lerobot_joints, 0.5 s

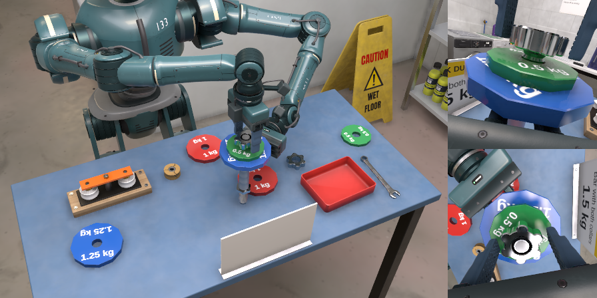R joints 107 -17 -93 46 -73 95 -31, 481 138 241, 1 0 -100, 100 8 1, 68. L joints 74 67 -102 112 45 24 -154, 482 132 167, 50 -87 -2, -87 -50 1, 27. Torso joints 408. Base. Camera 1267 -283 1056, -66 30 -69, 42 91 0
{"right_j1.pos": 106.7, "right_j2.pos": -17.0, "right_j3.pos": -93.3, "right_j4.pos": 46.0, "right_j5.pos": -73.3, "right_j6.pos": 95.1, "right_j7.pos": -31.5, "right_grip.pos": 61, "left_j1.pos": 73.8, "left_j2.pos": 66.9, "left_j3.pos": -102.2, "left_j4.pos": 111.7, "left_j5.pos": 45.0, "left_j6.pos": 24.0, "left_j7.pos": -153.9, "left_grip.pos": 24, "t1.pos": 408.2, "forward.pos": 0.0, "left.pos": 0.0, "turn_left.pos": 0.0}

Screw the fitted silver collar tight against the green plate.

{"right_j1.pos": 105.1, "right_j2.pos": -17.1, "right_j3.pos": -90.1, "right_j4.pos": 45.7, "right_j5.pos": -77.1, "right_j6.pos": 96.9, "right_j7.pos": -94.5, "right_grip.pos": 61, "left_j1.pos": 73.7, "left_j2.pos": 66.8, "left_j3.pos": -102.2, "left_j4.pos": 111.7, "left_j5.pos": 45.1, "left_j6.pos": 24.0, "left_j7.pos": -153.8, "left_grip.pos": 7, "t1.pos": 408.2, "forward.pos": 0.0, "left.pos": 0.0, "turn_left.pos": 0.0}
